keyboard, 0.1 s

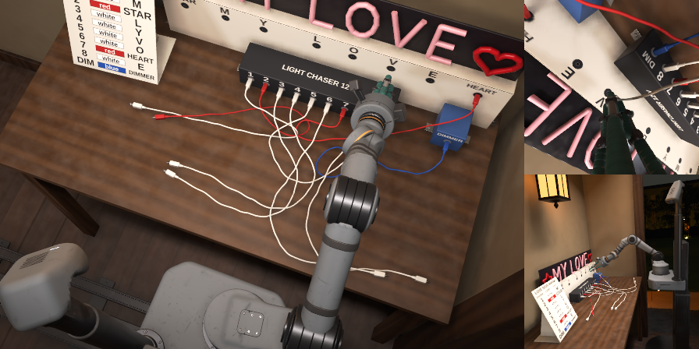R 300 1345 768, 31 50 80, -18 86 -47, 16. Base. Camera 1522, -1 93 36, 100 1 0

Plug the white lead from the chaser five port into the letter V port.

> f2 w3 x7
